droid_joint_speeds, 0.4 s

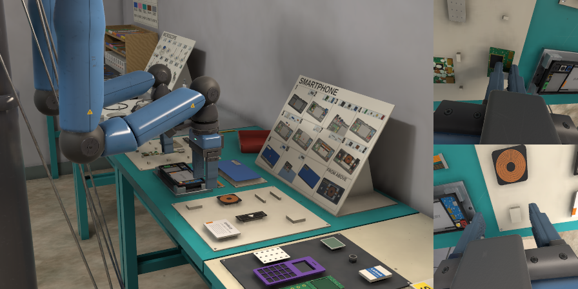R joints -9 -12 121 0 -110 9, 351 -171 67, -1 0 -100, 0 -100 0, 70. L joints -2 -11 115 12 -102 4, 370 163 41, 2 -20 -98, -1 -98 20, 11. Torso joints 702. Base. Camera -170 -1396 585, 39 87 -31, 91 -41 0

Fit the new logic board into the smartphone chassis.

[0.00, 0.00, 0.00, 0.00, 0.00, 0.00, 0.26, -1.02, 0.02, 0.10, -0.32, -0.02, 0.96, 0.91, 0.000, 0.000, 0.000, 0.000]
